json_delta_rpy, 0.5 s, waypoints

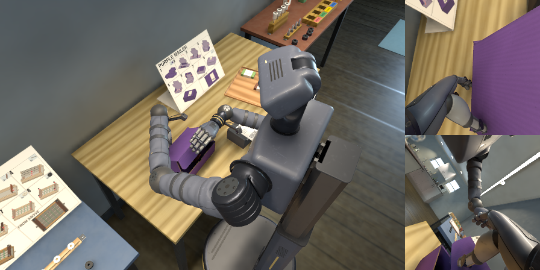R 362 -41 180, 24 79 -56, -26 61 75, 88, tips 16 -4 125, 21 99 125, 4 99 125, -13 100 122, -28 100 105. L 518 -20 94, -33 46 -83, -49 67 56, 90, tips 15 5 125, 24 -100 125, 6 -99 125, -10 -40 66, -21 -39 60. Base. Camera -32 545 1161, 34 -53 -78, -85 -53 0

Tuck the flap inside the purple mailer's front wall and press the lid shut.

{"right": {"position": {"x": 1.6, "y": 0.3, "z": -32.2}, "grip": 0.96, "thumb": {"thumb_x": -3.0, "thumb_y": -4.4, "thumb_z": -0.3}, "index": {"index_x": 0.0, "index_y": 0.0, "index_z": -0.1}, "middle": {"middle_x": 0.0, "middle_y": 0.2, "middle_z": 0.0}, "ring": {"ring_x": 0.0, "ring_y": 0.8, "ring_z": 0.0}, "little": {"little_x": -0.1, "little_y": -0.5, "little_z": -0.3}}, "left": {"position": {"x": -5.3, "y": -0.6, "z": -7.3}, "rotation": {"roll": -7.6, "pitch": -5.1, "yaw": 4.7}, "grip": 0.79, "thumb": {"thumb_x": 1.0, "thumb_y": -4.0, "thumb_z": 0.0}, "index": {"index_x": 1.0, "index_y": 1.2, "index_z": 0.8}, "middle": {"middle_x": -0.1, "middle_y": 0.0, "middle_z": -0.1}, "ring": {"ring_x": -0.1, "ring_y": -0.5, "ring_z": 0.2}, "little": {"little_x": 0.3, "little_y": -0.1, "little_z": -0.1}}}
